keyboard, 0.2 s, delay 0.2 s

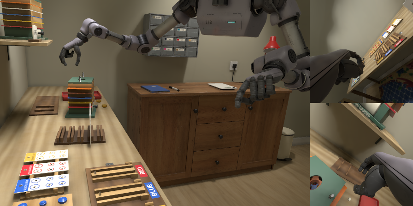R -439 152 1311, 0 100 0, -95 0 -30, 42, tips 15 19 124, 23 75 125, 5 76 125, -11 40 66, -27 37 59. L 287 177 642, -10 85 -51, 83 36 44, 0, tips 32 -78 94, 26 -110 121, 5 -40 64, -11 -38 59, -27 -36 54. Base. Camera 396, 1 26 97, 100 -5 0

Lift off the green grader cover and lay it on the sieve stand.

B 21 32 -1.5
